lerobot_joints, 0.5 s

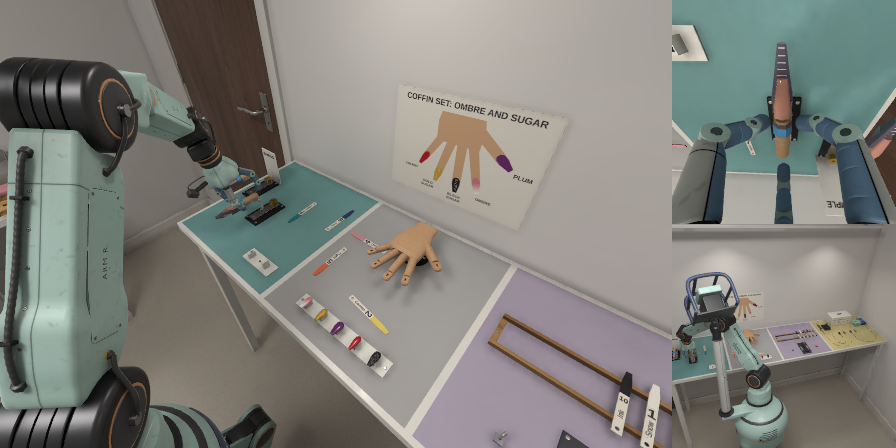R joints -49 27 90 -27 51 3, 405 389 935, 26 -4 -96, 48 87 9, 59, tips 0 -27 147, 21 12 147, -53 30 146. Torso joints 202. Base. Camera 116 -322 1449, 51 55 -66, 70 -71 -6
{"j1.pos": -49.0, "j2.pos": 26.7, "j3.pos": 89.8, "j4.pos": -26.8, "j5.pos": 51.0, "j6.pos": 3.2, "grip.pos": 41, "thumb_x.pos": 0.0, "thumb_y.pos": -26.9, "thumb_z.pos": 146.8, "index_x.pos": 21.1, "index_y.pos": 11.7, "index_z.pos": 146.6, "middle_x.pos": -53.4, "middle_y.pos": 30.3, "middle_z.pos": 146.1, "t1.pos": 202.2, "forward.pos": 0.0, "left.pos": 0.0, "turn_left.pos": 0.0}

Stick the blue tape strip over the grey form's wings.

{"j1.pos": -49.2, "j2.pos": 25.9, "j3.pos": 87.8, "j4.pos": -25.6, "j5.pos": 53.6, "j6.pos": 2.0, "grip.pos": 43, "thumb_x.pos": 0.0, "thumb_y.pos": -27.5, "thumb_z.pos": 146.4, "index_x.pos": 23.1, "index_y.pos": 13.1, "index_z.pos": 146.6, "middle_x.pos": -52.8, "middle_y.pos": 30.1, "middle_z.pos": 146.2, "t1.pos": 202.2, "forward.pos": 0.0, "left.pos": 0.0, "turn_left.pos": 0.0}
